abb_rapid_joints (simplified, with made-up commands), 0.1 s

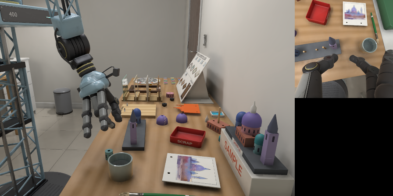R joints 33 63 16 127 3 -35 55, 611 -137 122, 48 -2 -87, 4 -100 5, 34, tips 0 -30 176, 30 121 160, 0 28 178, -30 124 158. Torso joints 781. Base. Camera 912 -757 410, -27 92 -30, 96 28 -1
MoveAbsJ [33.4,62.7,16.0,127.1,3.0,-35.5,54.9], v10, fine, tool0;
g_MoveTo 34.3;
Set_thumb [0.0,-29.7,175.7];
Set_index [30.3,121.1,160.2];
Set_middle [0.0,27.8,177.8];
Set_ring [-30.3,123.6,158.1];
Set_torso [780.5];
Set_base [0.0,0.0,0.0];

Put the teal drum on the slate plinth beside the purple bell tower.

MoveAbsJ [40.7,70.6,16.5,127.3,-5.6,-49.3,56.3], v400, fine, tool0;
g_MoveTo 34.6;
Set_thumb [0.0,-29.9,175.7];
Set_index [30.3,125.4,156.0];
Set_middle [0.0,28.0,177.7];
Set_ring [-30.3,125.7,156.4];
